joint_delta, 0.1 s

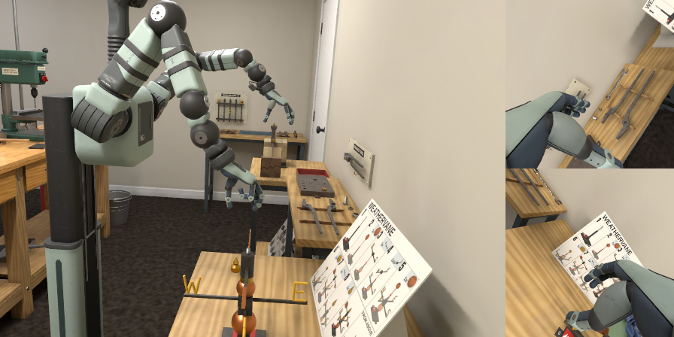R joints 150 -6 -22 133 -25 16 -14, 449 -249 262, 0 0 -100, 100 6 0, 49, tips 13 9 104, 20 70 105, 5 70 105, -8 34 55. L joints 150 52 42 94 56 -17 -58, 541 334 413, -1 0 -100, -98 17 1, 81, tips 13 10 103, 18 -89 104, 3 -89 105, -11 -90 102. Torso joints 823. Base. Camera 496 -1206 582, -3 97 -23, 100 4 5

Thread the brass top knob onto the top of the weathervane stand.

R477486553506479526453499t500500500i500500500m501500500r500500500 B500500500
